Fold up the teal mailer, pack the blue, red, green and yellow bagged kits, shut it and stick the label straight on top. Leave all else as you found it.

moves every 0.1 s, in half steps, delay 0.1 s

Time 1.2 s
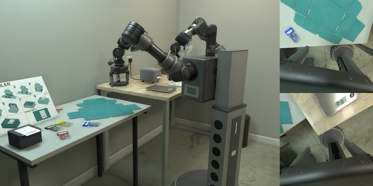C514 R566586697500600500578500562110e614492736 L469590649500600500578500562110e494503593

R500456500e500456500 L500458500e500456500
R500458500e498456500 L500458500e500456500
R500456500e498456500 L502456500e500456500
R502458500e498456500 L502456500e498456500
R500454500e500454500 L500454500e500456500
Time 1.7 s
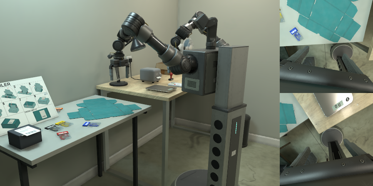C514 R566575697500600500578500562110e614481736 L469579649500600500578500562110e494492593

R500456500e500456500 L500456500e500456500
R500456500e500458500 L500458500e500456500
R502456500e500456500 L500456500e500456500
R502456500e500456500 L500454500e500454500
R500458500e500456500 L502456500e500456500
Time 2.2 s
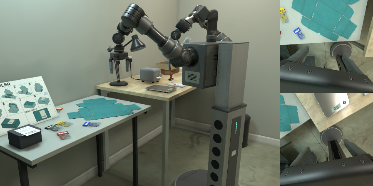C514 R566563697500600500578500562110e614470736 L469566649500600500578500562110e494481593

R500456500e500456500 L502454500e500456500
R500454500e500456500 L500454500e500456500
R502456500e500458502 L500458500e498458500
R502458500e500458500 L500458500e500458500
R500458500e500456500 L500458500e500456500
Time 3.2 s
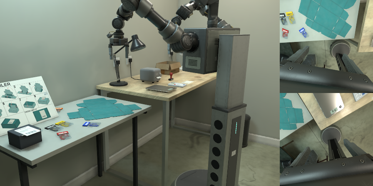C514 R566541697500600500578500562110e614448736 L469544649500600500578500562110e494459593

R502456500e500456500 L500456500e500456500
R500456500e500456500 L502456500e500456500
R500458500e498456500 L502456500e500456500
R500460500e498458502 L500460500e498458500
R502466500e493462503 L500468500e496462501
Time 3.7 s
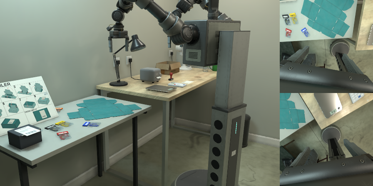C514 R566530697500600500578500562110e614437736 L470533649500600500578500562110e494448593

R500476500e495470503 L500476500e496472501
R500484500e498482502 L500484500e498482500
Re500494500
hold
hold
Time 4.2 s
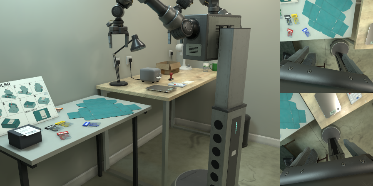C514 R566524697500600500578500562110e613431737 L469528649500600500578500562110e493441593

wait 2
B500500504
B500500510
B500500518
B500500524
B500500531
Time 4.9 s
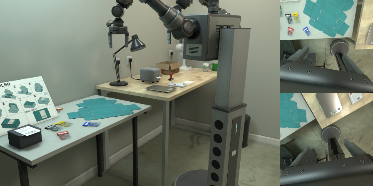C514 R566524697500600500577500563110e610431736 L469528646500600500577500563110e494441589

B500500537
L500498498 B500500544
R500500498 B500500548
B500500554
L502500498 B500500560
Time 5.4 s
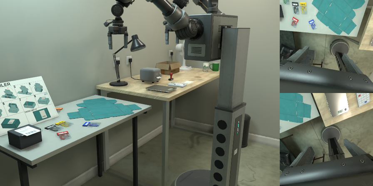C514 R558524687500600500567500574110e598431733 L471528623500600500567500574110e504441571

B500500566
L501500496 B500500569
R500498498 B500500573
B500500577
L502498500 B500500581
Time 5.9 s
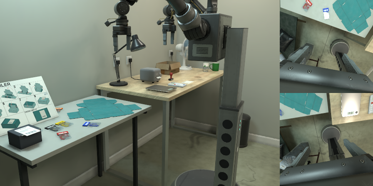C514 R550524669500600500548500588110e577431724 L480528586500600500548500588110e524442544

B500500583
B500500585
B500500586
B500500587
B500500588
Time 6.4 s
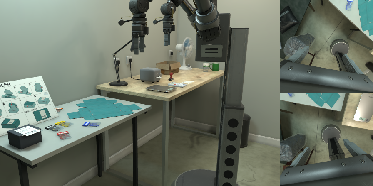C514 R546524646500600500519500598110e556431706 L505528545500600500519500598110e559442518

B500500589
B500500588
B500500588
B500500585
B500500582
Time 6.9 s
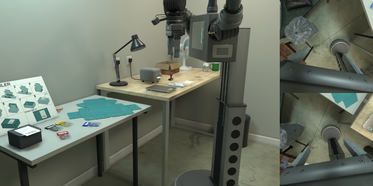C514 R550524620500600500487500599110e540431680 L542528512500600500487500599110e603442504

R500500502 B500500580
B500500577
B500500574
B500500570
B500500565
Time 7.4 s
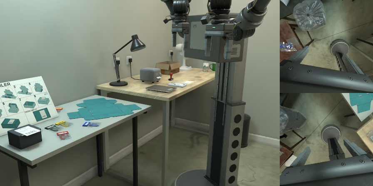C514 R560524600500600500459500591110e533431655 L583528494500600500459500591110e643442503

B500500560
B500500553
L497498504 B500500548
B500500543
L498500502 B500500536
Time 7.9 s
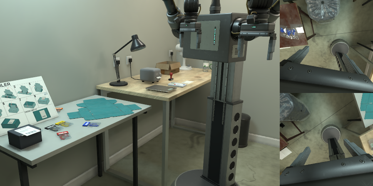C514 R570524588500600500442500582110e533431635 L613528489500600500442500582110e673442510

R498500502 B500500530
L498500500 B500500523
B500500516
L496498501 B500500509
R497500504 B501500502
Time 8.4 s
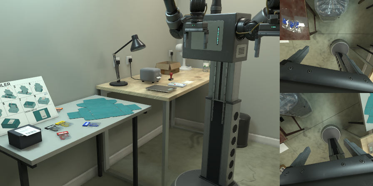C514 R577524582500600500433500574110e535431626 L632528488500600500433500574110e686442516

B507500496
B517500489
B527500483
B537499476
L489504494 B546499470
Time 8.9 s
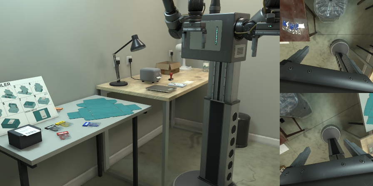C514 R574524581500600499434500575110e529431624 L627527486499600500434500575110e679441511

L489502496 B553498467
B560498464
B565498460
B568498459
B570497456
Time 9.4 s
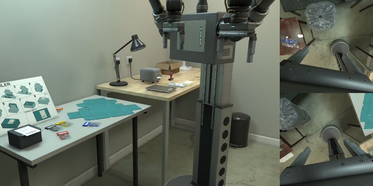C514 R541524569500600500444500583110e505431618 L582527468500600500444500583110e639441487

B572497455
B570497457
B568497459
B565497460
L501498504 B558498466
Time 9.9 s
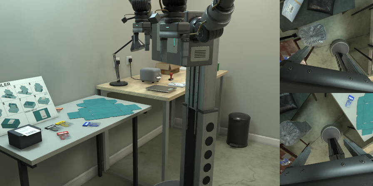C514 R501524560500600500458500591110e474431615 L524528454500600500459500591110e585441464

B552498469
B544499474
B536499478
B526499485
R506498501 L508498502 B515500490
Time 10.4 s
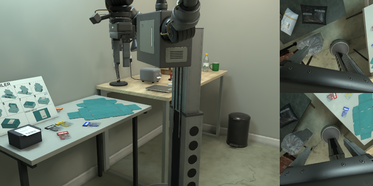C514 R472524558500600500468500595110e452431615 L484528451500600500468500595110e546441454

hold
hold
hold
hold
hold
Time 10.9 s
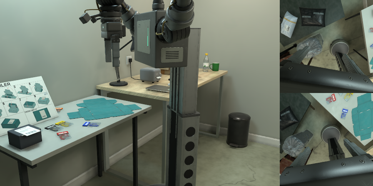C514 R469524558500600500470500595110e448431616 L480527451500600500470500595110e540441453

hold
hold
hold
hold
B500500499
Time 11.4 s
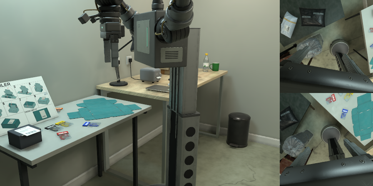C514 R468524558500600500470500595110e448431616 L479528451500600500470500595110e540441453

B501500494
B502500486
B503500476
L495500503 B503500467
R497500504 B504500459
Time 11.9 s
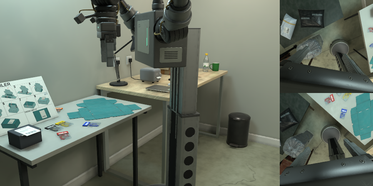C514 R467524561500600500474500596110e449431619 L473528452500600500474500596110e534441453

B505500451
B506500443
R500500502 L498500502 B507500436
B508500431
L497498504 B508499425
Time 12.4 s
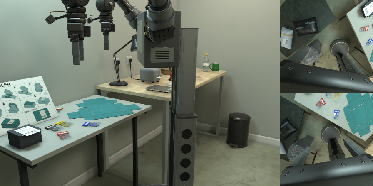C514 R459524574500600500492500600110e452431635 L445528467500600500492500600110e505441455

R499500504 B508499421
B509499417
B509499417
L500500502 B509499415
B509499415
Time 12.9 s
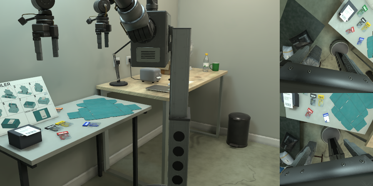C514 R452524597500600500521500598110e462431657 L408527498500600500521500598110e462441470

B509499416
B509499418
B509499420
B508499424
B507499429
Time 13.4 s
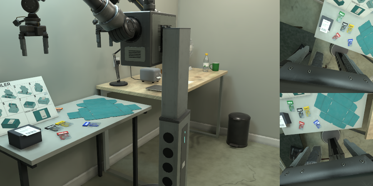C514 R452524623500600500549500587110e480431677 L380528541500600500549500587110e423441499

B507499436
L503498496 B507499441
B505499449
B504500456
L503500496 B504500465
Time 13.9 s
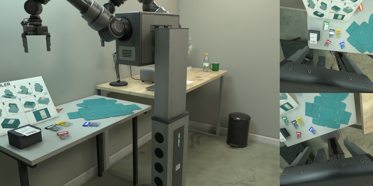C514 R457524641500600500568500574110e497431687 L369527579500600500568500574110e401441527

R501498496 B503500473
L501500496 B502500483
B501500491
L501500496
hold
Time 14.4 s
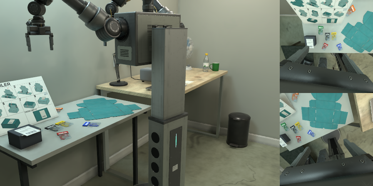C514 R460524648500600500574500568110e503431690 L367528593500600500574500568110e394441538

R500500498
hold
hold
hold
hold
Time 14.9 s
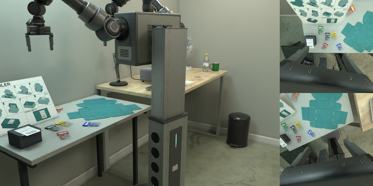C514 R460524647500600500574500568110e503431690 L367528592500600500574500568110e394441538

R498500500500506500500
R494502501498512502500
R487504504496520501500
R482504507495526503500
R478506508495534503500
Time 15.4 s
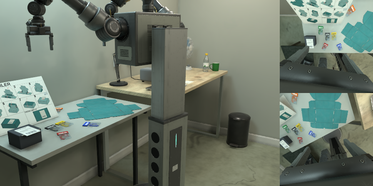C514 R459524647499600499577501564110e503432691 L367528592500600500574500568110e394441538

R474508507493540503500
R469510510491548502500
R465512513491556502500
R462514517489562502500
R460518518489568502500
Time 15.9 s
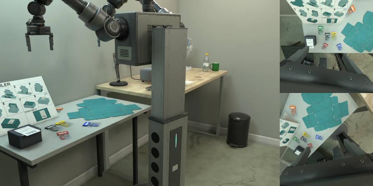C514 R452527650496600493596506528110e500437696 L367528592500600500574500568110e394441538

R457522522488574500500
R456524526486580499500
R455528532484586497500e486542530
R454532536485590495500e486542528
R453538540485594493500e484548529
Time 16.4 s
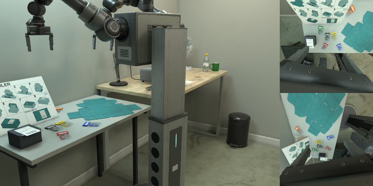C514 R441532656490599487593504463110e496447703 L367528592500600500574500568110e394441538

R455542542485598493500e486554532
R458548547484600491500e487558532
R462552549484602491500e488560530
R465556552484604489500e488562530
R471562555484606487500e490562529
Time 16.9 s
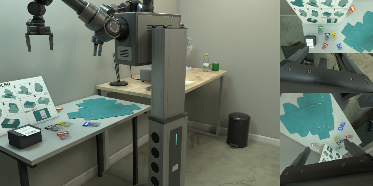C514 R430544667485597484532489406110e492461710 L367528592500600500574500568110e395441538

R476568558485608485500e493564527
R480572557485606485500e495566525
R486576558485606485500e495568524
R492578560487604485500e498568522
R498580559489602484500e498566518
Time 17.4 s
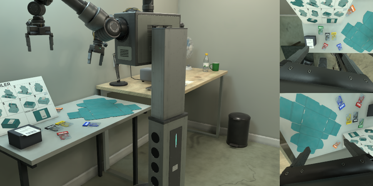C514 R424561681483597485443478421110e490477717 L367528592500600500574500568110e394441538

R505580556491600484500e499562514
R509580555493598484500e503562515
R516580552493594484500e505562515
R521580549495590485500e504562511
R524576545497586485500e505558505
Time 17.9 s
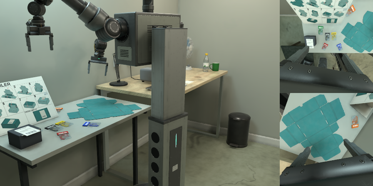C514 R425581695486599490401486495110e490494721 L367528592500600500574500568110e395441538

R527574540498580487500e503554507
R527566536500574488500e507548504
R530564534500568488500e508542502
R531558531502562490500
R529552528502556492500
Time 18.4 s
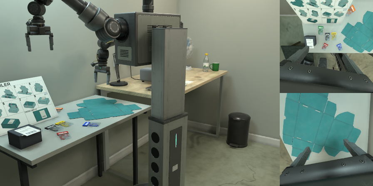C514 R431598705492600495417496555110e491507722 L367528592500600500574500568110e395441538

R528548522502548492500
R523538519504542493500e506526499
R522532514503534495500e504518501
R516524511503526496500e504514501
R515518509501520496500e500512498
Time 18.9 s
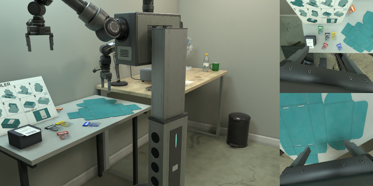C514 R438610711498600499448500586110e493515722 L367528592500600500574500568110e395442538

R509512506500512498500
hold
hold
hold
hold
L500498498
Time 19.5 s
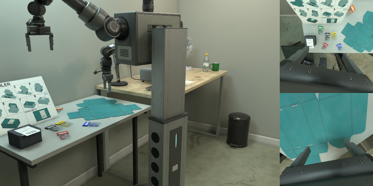C514 R440613712500600500459500591110e493517722 L367528592500600500574500568110e394441538

L499498496502498500500
L498496491502496500500
L497494485504494501500
L498492481506492499500
L496494477506492499500e513508468
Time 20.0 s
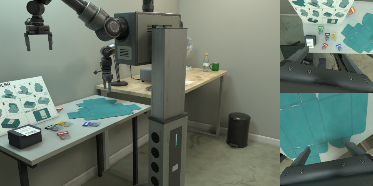C514 R440613713500600500459500591110e493517722 L366527590500600502572499570110e395442535

L497494475508490500500e515506466
L497492473509490498500e516510460
L498492471511488498500e513518454
L498496469513486496500e514524450
L500498469513486496500e515528446
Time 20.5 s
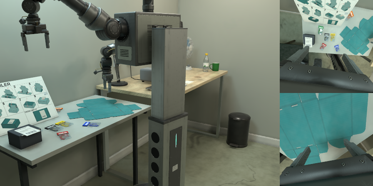C514 R440613713500600500459500591110e493517723 L365525584501599510565492576110e398445525

L502502470515486495500e515534446
L503504474516488493500e515540446
L504508478518488491500e513546447
L507510483518488491500
L508514489520490492500
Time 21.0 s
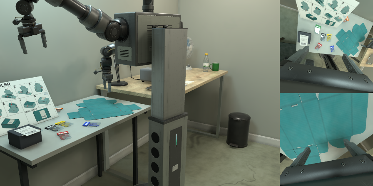C514 R440613712500600500459500591110e493517723 L366526577504597523556479580110e402454512

L511516496520492490500
L514518503521494488500
L514518513521498488500e494570470
L516518524521500488500e488574477
L516518532521502488500e482576488
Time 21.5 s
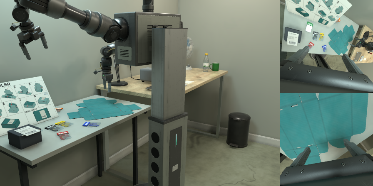C514 R440613712500600500459500591110e493517723 L369530577512590543548457577110e403470501

L518522542521504486500e476578499
L518534561518506481500e458586518
L520548584515506476500e441592541
L522556606511508474500
Re498500500 L524556623507512477500e423580589
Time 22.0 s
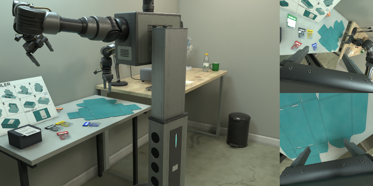C514 R440613712500600500459500591110e493517723 L373537589525580555543440568110e394491503

L525564629502516482500e424570607
L517578630496516489500e429558622
L516600626491516494500e437554632
L517608618490516498500e450542631
L525612611487518504500e461540635
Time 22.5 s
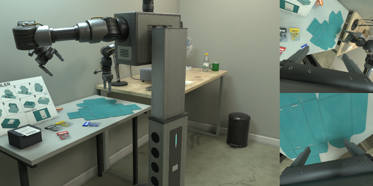C514 R440613712500600500459500591110e493517723 L378559624544575549543435563110e376508531

L530610604486518507500e471534635
L534606594484518511500e484530631
L536600585485518515500e491522629
L534594576484518519500e502520623
L531586567486518522500e507512618
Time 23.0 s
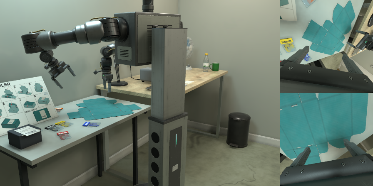C514 R440614712500600500459500591110e494517723 L386585648545584530558447562110e369516565

L527578560486520522500e514506613
L522570553487520524500e519506608
L517560548489520524500e523502598
L514552544489518526500e527496589
L509544538491516525500e527494579
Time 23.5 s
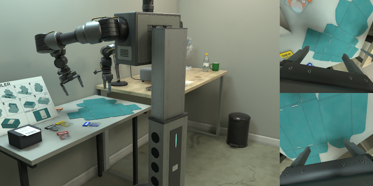C514 R440613713500600500459500591110e493517723 L392603663531594513576467555110e373518594

L506536534493516523500e527496571
L500530531493516523500e528494563
L498524528494514521500e529496561
L497518526496512520500e525496550
L498512522497510516500e521496537
